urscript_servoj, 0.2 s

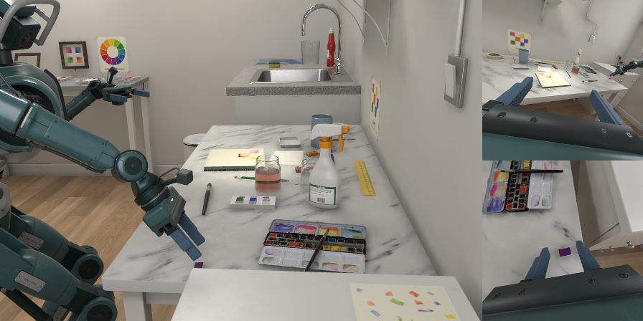R joints 38 117 -71 107 -100 25 35, 333 -634 55, 51 -27 -82, -45 -89 1, 52. L joints -1 46 28 108 -60 69 -53, 438 326 205, 55 -83 -7, -84 -55 1, 110. Torso joints 260. Base. Camera 76 -1451 507, 39 87 -31, 91 -42 -3
servoj([0.6633, 2.0346, -1.2346, 1.8614, -1.7420, 0.4405, 0.6146]) # right
rq_move(135) # right
servoj([-0.0190, 0.8007, 0.4864, 1.8880, -1.0453, 1.2050, -0.9316]) # left
rq_move(0) # left
set_torso([0.260])
set_base([0.000, 0.000, 0.0000])

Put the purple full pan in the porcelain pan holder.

servoj([0.6620, 2.0316, -1.2314, 1.8599, -1.7442, 0.4448, 0.6169]) # right
